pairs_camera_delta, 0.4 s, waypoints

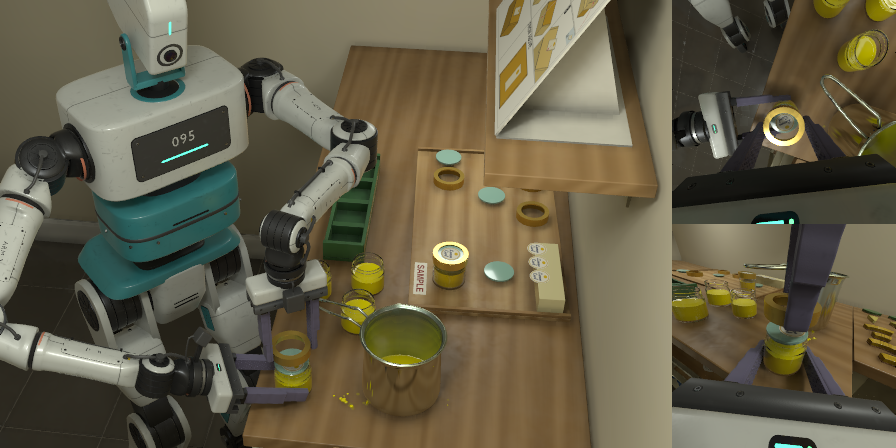R -75 283 1703, 90 9 42, 29 59 -75, 67. L -80 216 1649, 1 79 62, 93 -24 28, 71. Base. Camera 1290, -1 -79 -61

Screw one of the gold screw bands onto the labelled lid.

R: position x=+0 y=+0 z=+0 rotation rx=-0.1 ry=+0.0 rz=+0.0 grip=-13 | L: position x=+2 y=+9 z=+7 rotation rx=-0.2 ry=+0.0 rz=+0.0 grip=-8 | base forward=+0 left=+0 turn_left=+0.0
